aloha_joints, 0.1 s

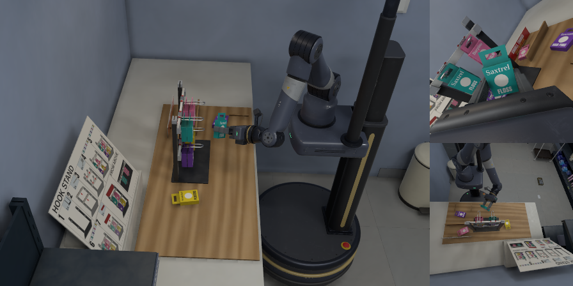R joints -54 47 102 -86 75 -3, 475 211 179, 83 -50 -25, -55 -68 -48, 55. Torso joints 554. Base. Camera 498 1584 1277, 0 -76 -65, -100 -3 3
[-0.950, 0.821, 1.777, -1.504, 1.310, -0.045, 0.50, 0.554, 0.000, 0.000, 0.000]

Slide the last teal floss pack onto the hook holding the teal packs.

[-0.951, 0.836, 1.842, -1.768, 1.337, -0.128, 0.48, 0.554, 0.000, 0.000, 0.000]
